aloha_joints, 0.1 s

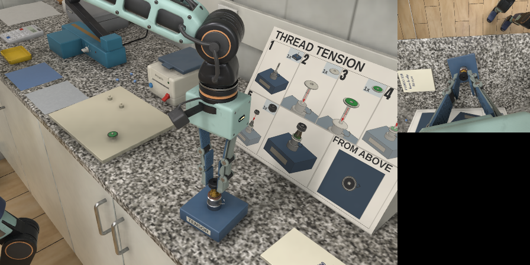R joints 14 61 -11 49 10 70 113, 666 -212 108, -1 -1 -100, -70 72 0, 23. Torso joints 378. Base. Camera 551 -778 621, 12 81 -58, 99 -15 0
[0.238, 1.071, -0.197, 0.862, 0.175, 1.227, 1.976, 0.17, 0.378, 0.000, 0.000, 0.000]

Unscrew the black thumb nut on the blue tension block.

[0.276, 1.067, -0.111, 0.861, 0.104, 1.223, 1.530, 0.11, 0.378, 0.000, 0.000, 0.000]
